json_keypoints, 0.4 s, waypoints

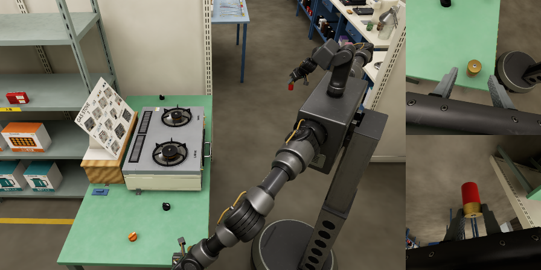R 421 -636 1080, 51 -24 -83, 46 89 3, 32. L 322 667 945, 37 -57 -73, -84 -54 -1, 58. Base. Camera -103 1110 2120, 45 -61 -65, -82 -57 -4
{"right": {"points": [360.3, -607.5, 1179.4, 409.1, -659.1, 1079.1, 433.1, -613.0, 1080.6]}, "left": {"points": [277.0, 735.7, 1033.0, 288.7, 646.2, 944.8, 354.8, 688.0, 945.8]}, "base": [0.0, 0.0, 0.000]}

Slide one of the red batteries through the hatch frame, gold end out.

{"right": {"points": [360.5, -606.9, 1179.9, 416.5, -644.5, 1080.2, 426.0, -626.4, 1080.8]}, "left": {"points": [296.2, 704.5, 993.0, 307.8, 614.9, 904.8, 374.0, 656.7, 905.8]}, "base": [-0.2, 0.0, 0.000]}
